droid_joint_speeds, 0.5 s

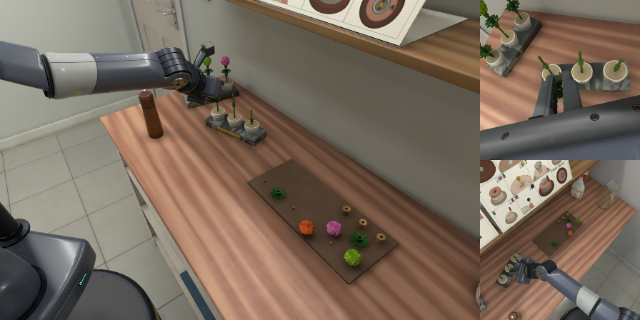R joints -49 33 71 37 37 129, 420 532 144, 16 73 -67, 98 -21 0, 10. Torso joints 274. Base. Camera 653 -194 568, -17 73 -66, 98 19 -4

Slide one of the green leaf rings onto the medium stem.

[-0.17, 0.20, -0.33, -0.19, 0.04, 0.28, 0.93, 0.000, 0.000, 0.000, 0.000]
